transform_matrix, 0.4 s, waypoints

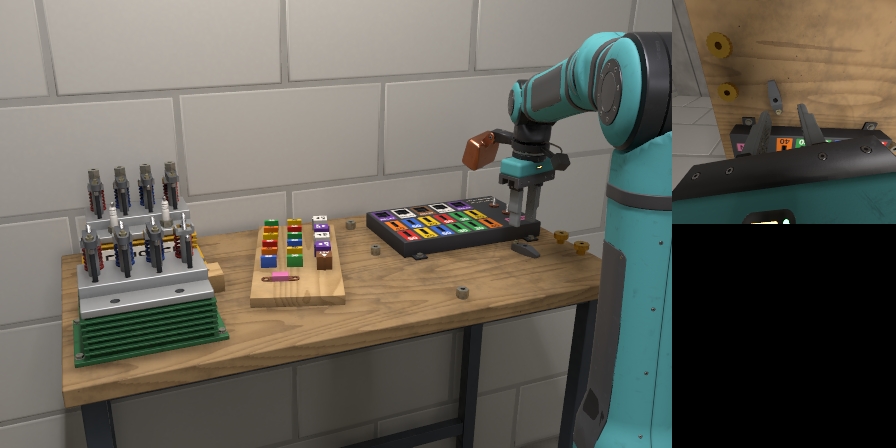R 567 -312 78, 0 2 -100, -14 99 2, 38. Base. Camera -335 613 531, 82 -46 -35, -49 -87 0
matrix: -0.990 -0.138 -0.001 0.567 -0.138 0.990 0.015 -0.312 -0.001 0.015 -1.000 0.078; gripper: 0.038
base: 0.000 0.000 0.000

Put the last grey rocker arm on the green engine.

matrix: -0.994 -0.113 0.001 0.566 -0.113 0.994 0.004 -0.326 -0.002 0.004 -1.000 0.019
